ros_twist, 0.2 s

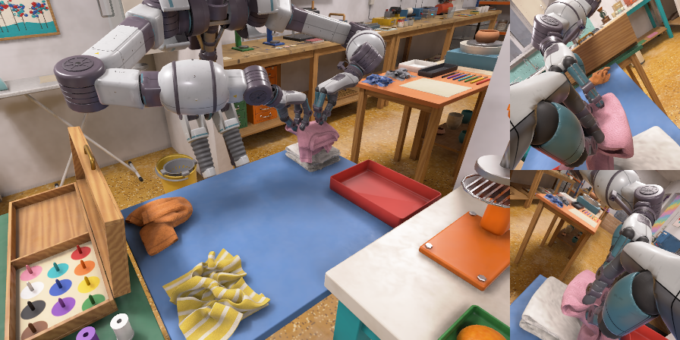R 549 26 161, -2 29 -96, -1 96 29, 0, tips 23 53 151, 35 69 154, 6 67 153. L 554 132 164, 0 -30 -95, -2 95 -30, 0, tips 13 -55 150, 28 -63 153, 6 -70 156. Base. Camera 1302 -621 585, -73 46 -51, 55 83 -5

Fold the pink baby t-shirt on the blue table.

right_twist: {linear: {x: -0.020, y: 0.075, z: -0.013}, angular: {x: 0.00, y: 0.00, z: 0.00}}
right_gripper: {position: 0.000}
right_thumb: {thumb_x: 0.000, thumb_y: 0.000, thumb_z: 0.000}
right_index: {index_x: 0.000, index_y: 0.000, index_z: 0.000}
right_middle: {middle_x: 0.000, middle_y: 0.000, middle_z: 0.000}
left_twist: {linear: {x: -0.023, y: 0.080, z: -0.014}, angular: {x: 0.00, y: 0.00, z: 0.00}}
left_gripper: {position: 0.000}
left_thumb: {thumb_x: 0.000, thumb_y: 0.000, thumb_z: 0.000}
left_index: {index_x: 0.000, index_y: 0.000, index_z: 0.000}
left_middle: {middle_x: 0.000, middle_y: 0.000, middle_z: 0.000}
cmd_vel: {linear: {x: 0.000, y: 0.000}, angular: {z: 0.00}}
